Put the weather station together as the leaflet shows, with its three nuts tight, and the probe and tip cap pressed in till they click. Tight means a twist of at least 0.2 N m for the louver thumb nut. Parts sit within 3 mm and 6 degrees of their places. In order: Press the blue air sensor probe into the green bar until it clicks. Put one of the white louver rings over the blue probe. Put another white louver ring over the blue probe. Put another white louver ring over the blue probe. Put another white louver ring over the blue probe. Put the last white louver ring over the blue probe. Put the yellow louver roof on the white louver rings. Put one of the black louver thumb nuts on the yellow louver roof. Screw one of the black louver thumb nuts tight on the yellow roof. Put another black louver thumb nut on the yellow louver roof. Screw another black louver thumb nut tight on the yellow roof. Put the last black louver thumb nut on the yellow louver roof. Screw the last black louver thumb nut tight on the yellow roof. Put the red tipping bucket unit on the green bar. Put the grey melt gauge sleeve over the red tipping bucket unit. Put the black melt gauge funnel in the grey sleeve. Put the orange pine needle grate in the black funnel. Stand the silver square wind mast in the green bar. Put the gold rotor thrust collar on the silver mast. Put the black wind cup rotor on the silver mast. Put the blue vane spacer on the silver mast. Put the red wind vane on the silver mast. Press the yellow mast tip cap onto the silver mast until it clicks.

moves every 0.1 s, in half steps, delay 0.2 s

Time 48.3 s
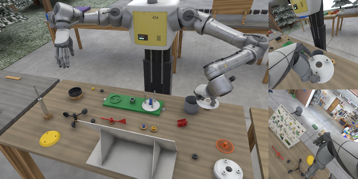C536 R416610468500600500493500400104t509490633i525612635m506613635r489613631e375587568 L586669444531593520561497421048t512492634i516404635m507452568r489454561e648611469

L402494550504494499500e452522468
L402496550504494499500
L402496550503496499500
L400494550503496499500
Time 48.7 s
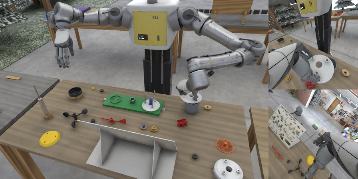C536 R416611468500600500493500400104t509490633i525612635m506613635r489613631e375587568 L566667454532592523563498422048t512492634i516404635m507452568r489454561e640614463

L400494550503496499500
L402496550503496499500
L402496550502496501500
L402498550503496499500
